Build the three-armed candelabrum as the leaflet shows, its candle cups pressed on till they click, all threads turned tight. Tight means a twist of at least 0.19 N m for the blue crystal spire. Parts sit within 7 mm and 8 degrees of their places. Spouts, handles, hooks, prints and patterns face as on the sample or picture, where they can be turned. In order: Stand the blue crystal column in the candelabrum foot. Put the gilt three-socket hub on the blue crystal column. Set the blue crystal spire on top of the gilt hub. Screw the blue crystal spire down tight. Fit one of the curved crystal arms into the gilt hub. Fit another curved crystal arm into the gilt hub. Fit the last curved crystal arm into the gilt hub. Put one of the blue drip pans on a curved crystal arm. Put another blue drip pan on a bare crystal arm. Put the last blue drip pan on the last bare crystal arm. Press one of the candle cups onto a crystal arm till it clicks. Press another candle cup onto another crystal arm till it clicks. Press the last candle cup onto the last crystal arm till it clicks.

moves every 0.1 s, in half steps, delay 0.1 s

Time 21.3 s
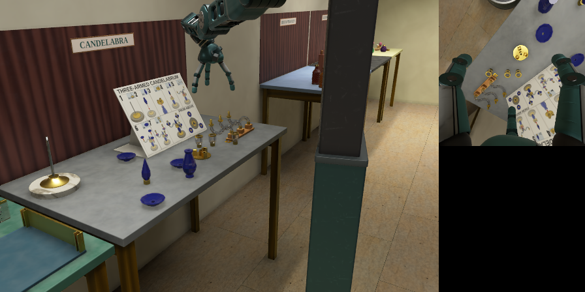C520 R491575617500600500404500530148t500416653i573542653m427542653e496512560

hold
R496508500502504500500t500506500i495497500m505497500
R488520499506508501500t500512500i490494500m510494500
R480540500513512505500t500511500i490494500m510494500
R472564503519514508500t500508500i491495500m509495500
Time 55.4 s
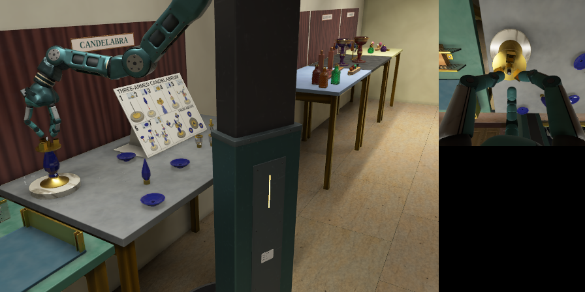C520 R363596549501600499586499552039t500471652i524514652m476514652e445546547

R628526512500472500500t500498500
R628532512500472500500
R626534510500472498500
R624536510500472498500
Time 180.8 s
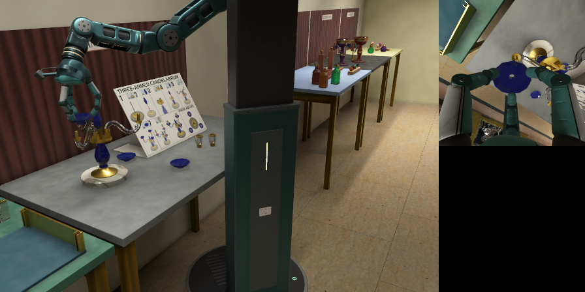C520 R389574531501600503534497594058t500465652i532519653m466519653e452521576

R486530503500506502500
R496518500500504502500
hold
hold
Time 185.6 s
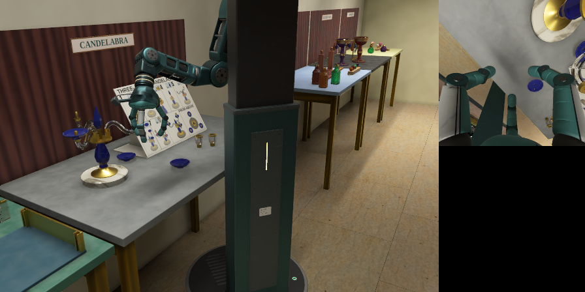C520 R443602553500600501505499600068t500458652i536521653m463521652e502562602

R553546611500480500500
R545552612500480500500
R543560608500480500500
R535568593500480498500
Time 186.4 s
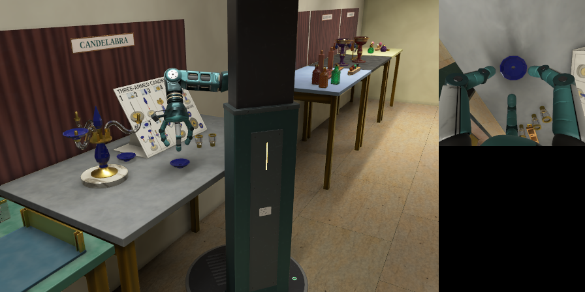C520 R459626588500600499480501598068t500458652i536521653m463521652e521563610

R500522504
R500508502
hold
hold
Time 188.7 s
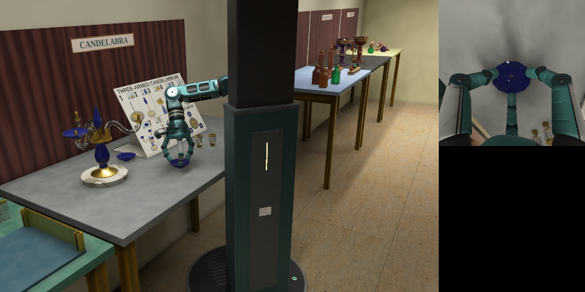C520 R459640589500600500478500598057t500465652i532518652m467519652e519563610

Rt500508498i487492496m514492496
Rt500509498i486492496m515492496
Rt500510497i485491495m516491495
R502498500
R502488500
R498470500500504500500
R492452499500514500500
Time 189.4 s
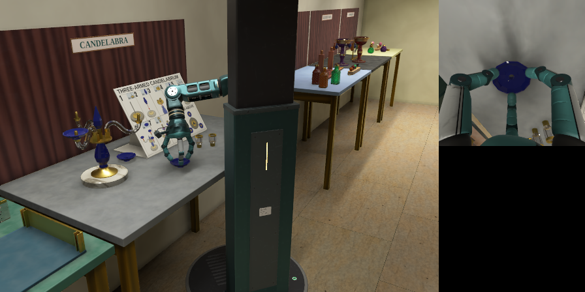C520 R459637589500600500479500598057t500465652i531518652m467519652e520563610

R488430497500526500500
R483408496500534500500
R477392494500540500500
R471388493500542500500
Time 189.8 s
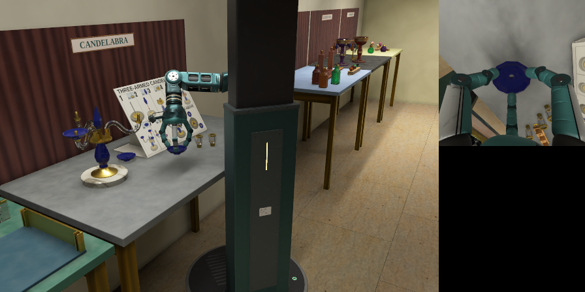C520 R456619589500600500501500600057t500465652i531518652m467519652e522563611

R465390489500544500500
R459392488500542500500
R454396486500542500500
R448400485500544500500
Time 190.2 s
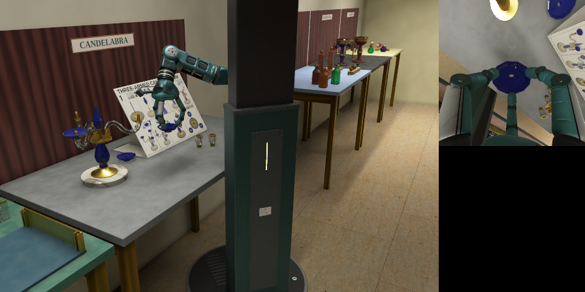C520 R448597586499600500531500595057t500465652i531518652m467519652e514563610

R442408481500546500500
R433416474498544500500
R431434472498542500500
R435458474500542500500
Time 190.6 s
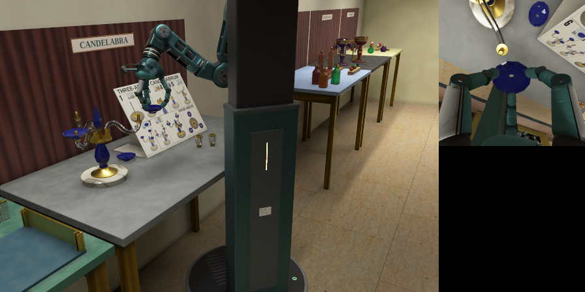C520 R435580582499600499559501581057t500465652i531518652m467519652e498561606

R450484479500536500500
R464500483500528502500
R481506490500520502500
R492506497500512502500
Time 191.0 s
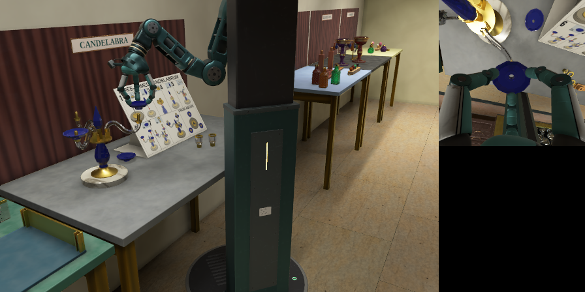C520 R426578578499600500575501566057t500465652i531518652m467519652e492559603

R498504500
hold
hold
R500500500
hold
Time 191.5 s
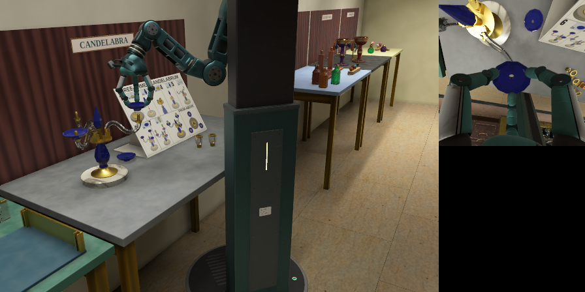C520 R426579578499600500576501565057t500465652i531518652m467519652e492559603

R500500500
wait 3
R500502500
R500506500
R502510502
R502512502498502500500
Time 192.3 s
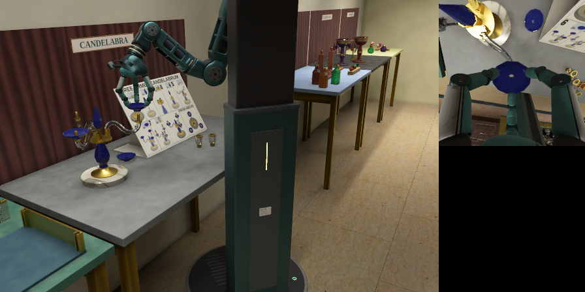C520 R426580578499600500576501565057t500465652i531518652m467519652e493559604

R500512500
R500512500
R500512500
R500512500
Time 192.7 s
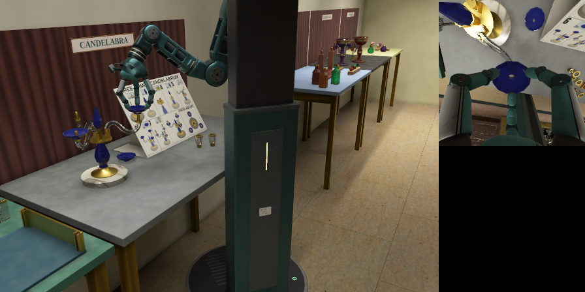C520 R426582578499600499577502564057t500465652i531518652m467519652e495560604

R500512500
R500512500
R498514498
R498512498
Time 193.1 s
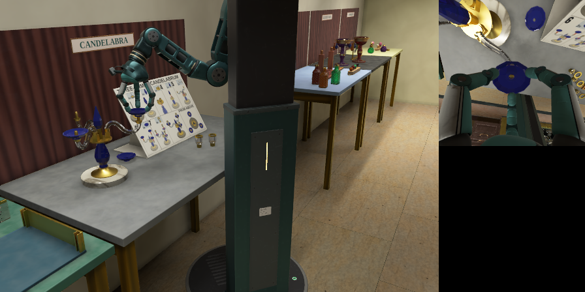C520 R426585578499600499577502564057t500465652i531518652m467519652e496560604

R500510500
R500510500
R498510500
R500510500
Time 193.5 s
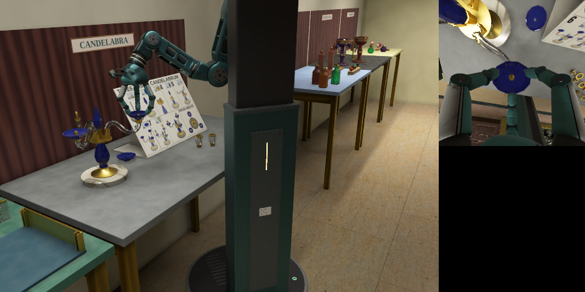C520 R426587578499600499577502564057t500465652i531518652m467519652e497561605

hold
hold
hold
R500500500500498500500m515491495
Rt500505498i490495497m510494497
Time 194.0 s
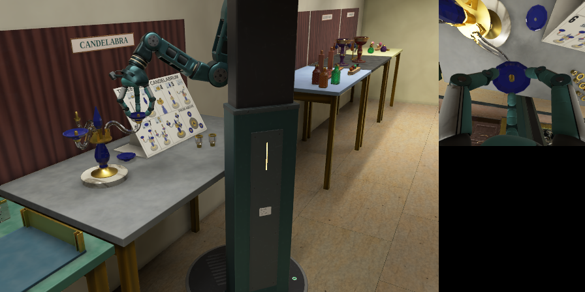C520 R426588578499600499576502564057t500465652i531518652m467519652e497561605

Rt500498500i499499499m502499499
R500498500t500494501i504502500m497502500
R500488500t500493501i505503500
R496478500i505503501m496502501
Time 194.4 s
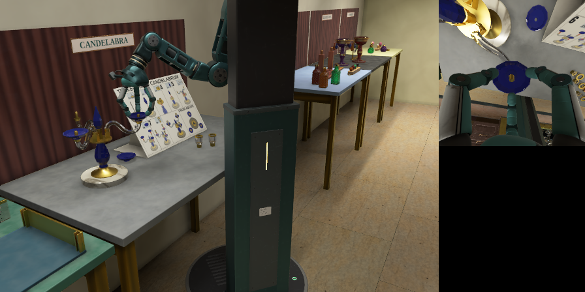C520 R426588578499600499576502565061t500461652i533519652m466520652e497561605

R483468508500498500500t500498500m498501500
R462466518500496498500i501500500
R429482537502492498500
R405506553502488498500
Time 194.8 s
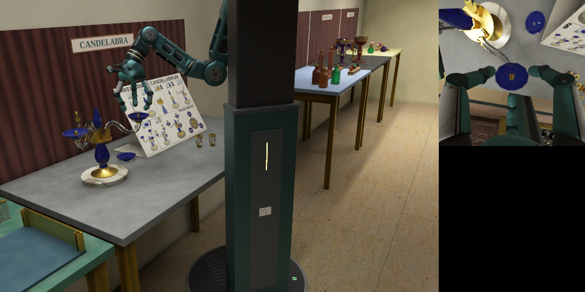C520 R421582580499600499575501567068t500458652i537521652m464521652e488558605

R404538564500488498500
R420566566500490500500
R450592565500490502500
R474604563500490502500
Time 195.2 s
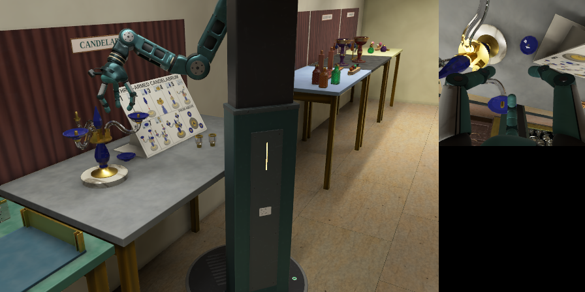C520 R403591593501600500569500572068t500458652i536521652m463521652e477553609

R494614559500490502500
R505614552500490502500
R510610541500490502500
R509596529500492502500
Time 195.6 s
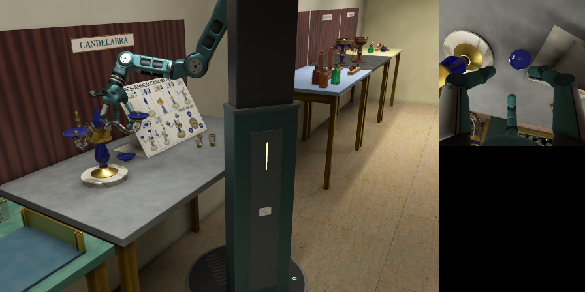C520 R402614605501600499564500577068t500458652i536521652m463521652e478553614

R508576519502494502500
R507556513
R505534508500498500500
R502518504
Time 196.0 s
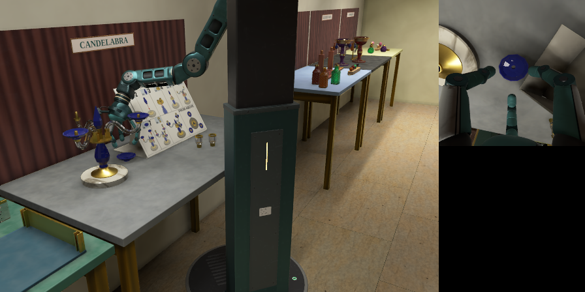C520 R403629609500600500561500579068t500458652i536521652m463521652e476552615

hold
hold
hold
hold
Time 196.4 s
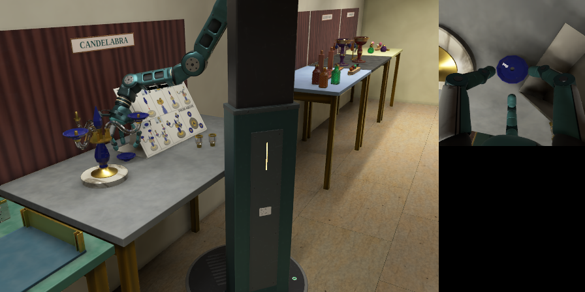C520 R403630609500600500560500580068t500458652i536521652m463521652e476552615

R500516500
R500532502500500502500
R500540502
R500538502
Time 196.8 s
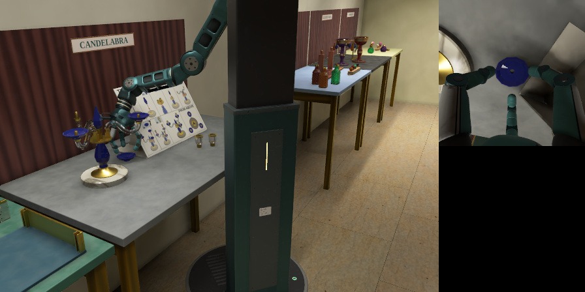C520 R403635609500600500560500580068t500458652i536521652m463521652e474551616

R500528500
R500518500
hold
hold
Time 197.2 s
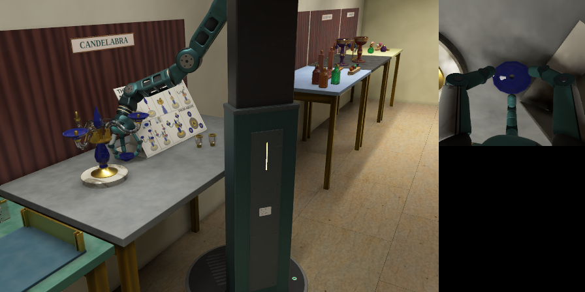C520 R403640609500600500560500580068t500458652i536521652m463521652e471549616

hold
hold
Rt500505500i496498500m504498500
hold
Rt500505500i496498500
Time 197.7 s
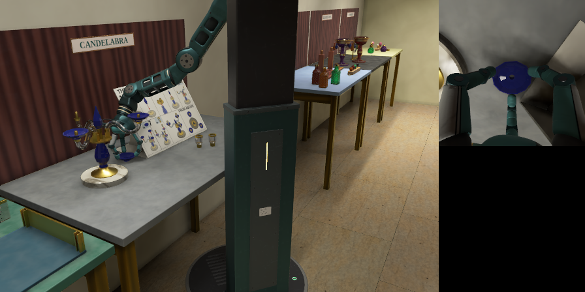C520 R403640609500600500560500580063t500461652i535520652m465520652e471549616

Rt500505500i496498500m504498500
Rt500505500i496498500
Ri496498500m504498500
Ri496498500m504498500
hold
Rm504497500
Rt500503499i496498499m504498499
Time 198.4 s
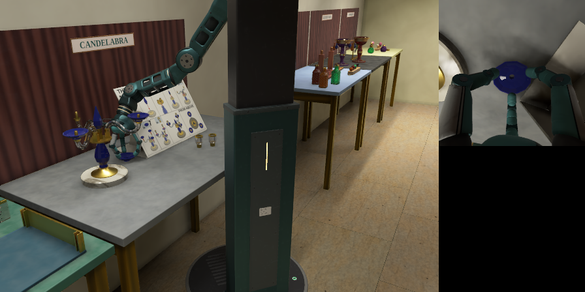C520 R403639609500600500560500580056t500466653i532518653m467519653e471549616

Rt500508498i490494497m510494497
Rt500513496i484491494m516491495
Ri483490494m517490495
Rt500513496
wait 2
R500492500
R500478500
R496454498500504500500
R493430495500508500500
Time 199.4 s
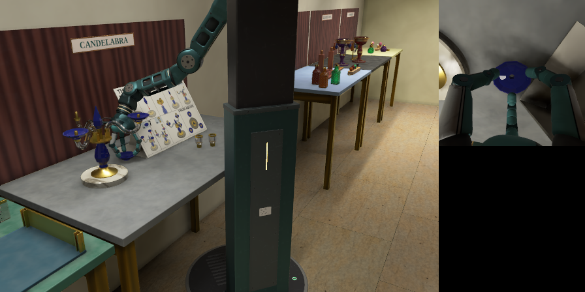C520 R403637609500600500561500580056t500466653i532518653m467519653e474551616

R479400486500514500500
R464382479500518498500
R447374471500520498500
R438378466500518498500
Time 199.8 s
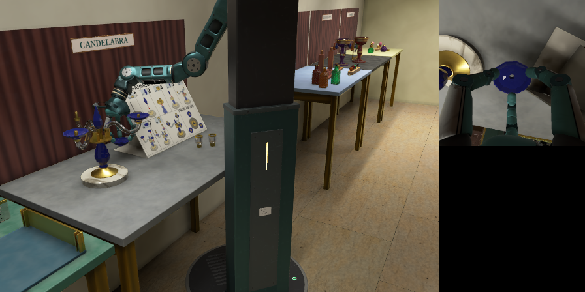C520 R398616606500600500568500573056t500466653i532518653m467519653e474551613

R432382462500518500500
R430384463500520500500
R430386461498520500500
R430390461498518500500
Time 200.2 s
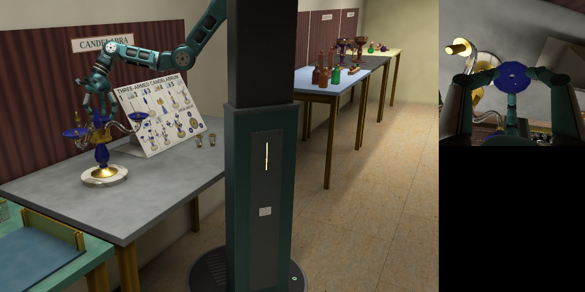C520 R384591599500600500578500563056t500466653i532518653m467519653e461542610

R430408461500516498500
R432432462500514500500
R449478471500512500500
R470518483500510500500
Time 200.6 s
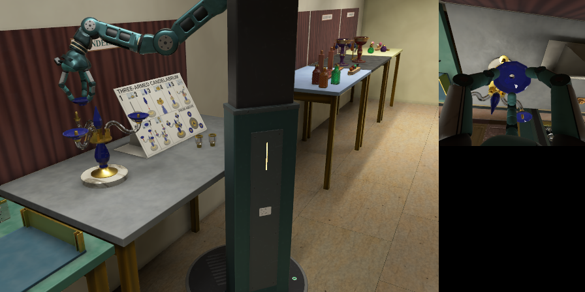C520 R369574591501600499584500554056t500466653i532518653m467519653e448527605

R487530493
R496518498
hold
hold
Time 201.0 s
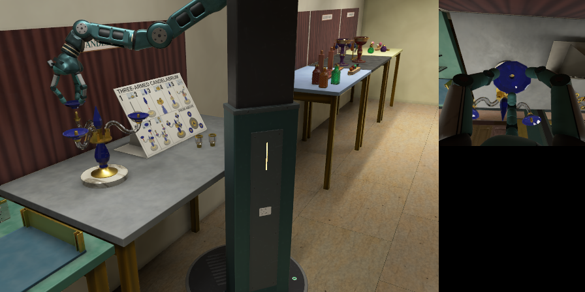C520 R367579589501600499586499551056t500466653i532518653m467519653e447525604

hold
hold
hold
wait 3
R500500500
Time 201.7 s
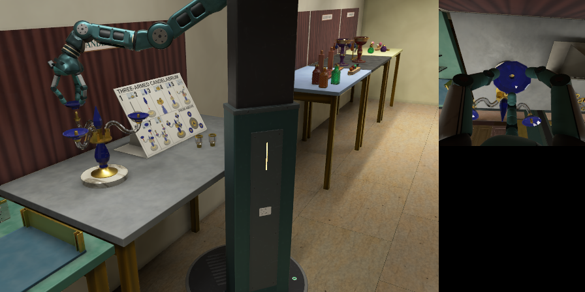C520 R367579589501600499586500551056t500466653i532518653m467519653e447526604

R500504500
R500508500
R500512502
R500512502
R500512500
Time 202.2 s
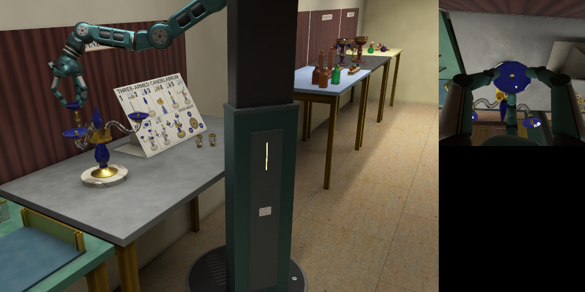C520 R367581589501600499586500551056t500466653i532518653m467519653e447526604

R500512500
R500512500
R500510500
R500510500
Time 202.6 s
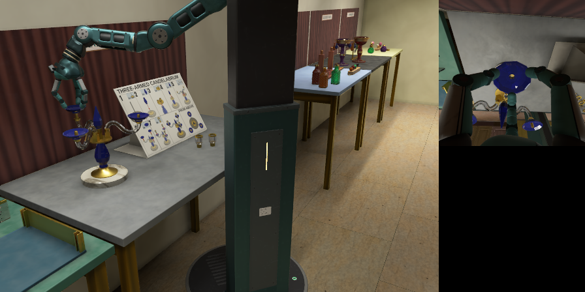C520 R367583589501600499586500551056t500466653i532518653m467519653e447526604

R502512500
R500512500
R502512500
R500510500
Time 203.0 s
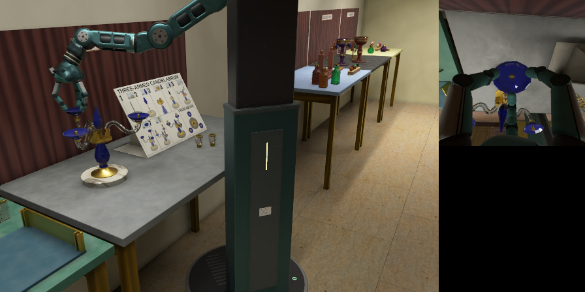C520 R367586589501600499586500551056t500466653i532518653m467519653e447526604

R500510500
R500510500
hold
hold
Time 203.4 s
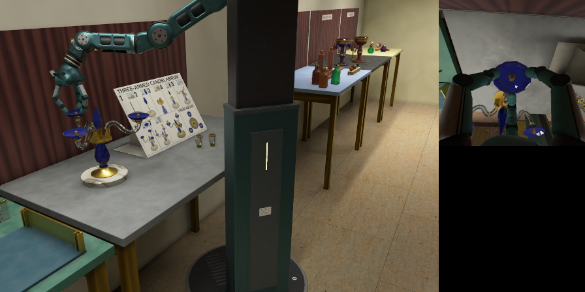C520 R367588589501600499586500551056t500466653i532518653m467519653e447525604

hold
R500500500t500511496i485492495m514492495
Rt500503499i494496498m507496498
Rt500495500i502501500m499501500
R502498500t500492500i504503500m497502500
R502488500t500491500i505503500m496502500
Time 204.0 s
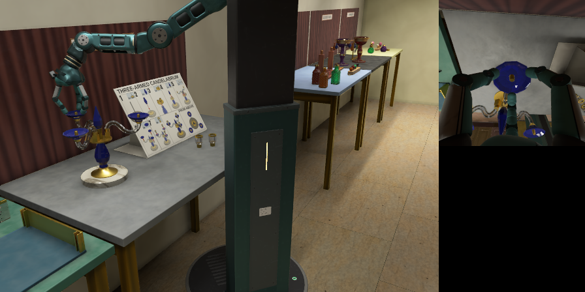C520 R367588589501600499586500551059t500464652i533519653m467519653e447525604

R504480502t500496500
R521474510i501501500m499501500
R546478524
R580494542
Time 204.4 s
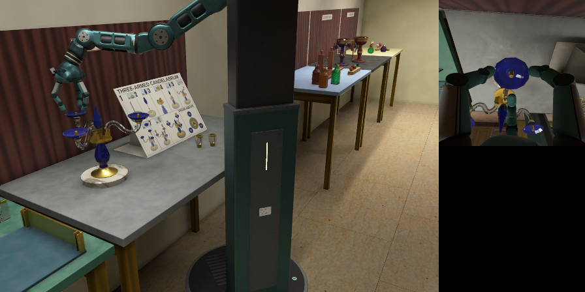C520 R369584590501600499586500551068t500458652i537521653m464521653e452532605

R599512551
R574514535
R532506515
hold
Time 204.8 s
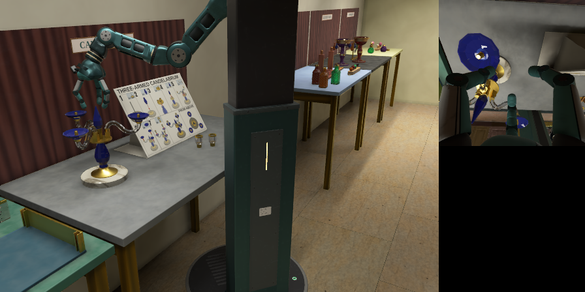C520 R385585598500600499586501551068t500458652i537521653m464521653e464544609

hold
hold
hold
R547512526500498500500t500505500i495497500m505497500
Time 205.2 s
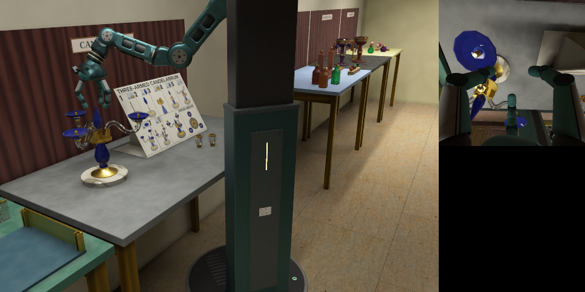C520 R384586598501600499586500551068t500458652i537521653m464521653e463544609

R593528549
R621538563t500505500i495497500m505497500
R620536561500498500500t500505500i496497500m504498500
R620538561t500503500i496498499m504498499
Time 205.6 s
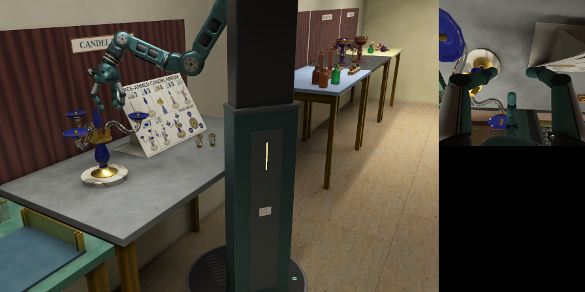C520 R403591607500600499586500552056t500463652i531518653m469518653e483556613

R618538559t500507498i491495497m509495497
R616538559t500502499i498499499m503498499
R616538559500498500500t500500501i502501501m498501501
R618538559
